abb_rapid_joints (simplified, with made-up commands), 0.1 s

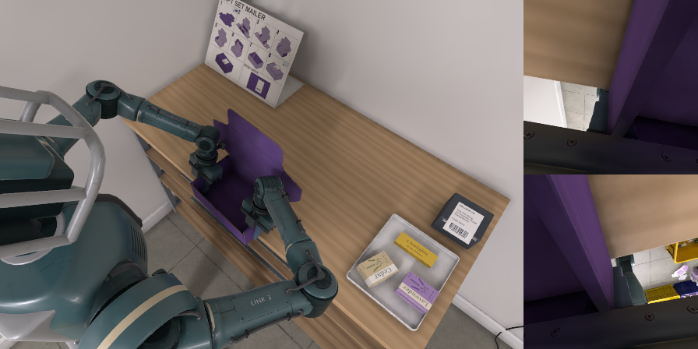R joints 66 28 -91 89 85 -86 63, 396 -104 864, -30 1 -95, -4 -100 0, 9. L joints 75 31 -103 89 91 -78 55, 404 136 863, -28 1 -96, -5 -100 1, 9. Torso joints 472. Base. Camera 126 -406 1811, 39 38 -84, 68 -74 -2
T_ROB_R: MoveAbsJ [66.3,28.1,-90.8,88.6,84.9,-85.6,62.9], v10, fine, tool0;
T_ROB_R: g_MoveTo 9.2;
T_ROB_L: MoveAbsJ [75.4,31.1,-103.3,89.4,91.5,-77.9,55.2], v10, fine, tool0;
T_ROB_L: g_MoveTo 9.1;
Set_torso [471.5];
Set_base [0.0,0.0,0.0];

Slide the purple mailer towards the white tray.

T_ROB_R: MoveAbsJ [66.5,24.4,-91.1,85.4,84.9,-86.7,61.2], v150, fine, tool0;
T_ROB_R: g_MoveTo 0.4;
T_ROB_L: MoveAbsJ [75.2,34.3,-103.2,91.5,91.2,-77.4,56.0], v150, fine, tool0;
T_ROB_L: g_MoveTo 0.0;
Set_base [0.0,0.1,0.0];
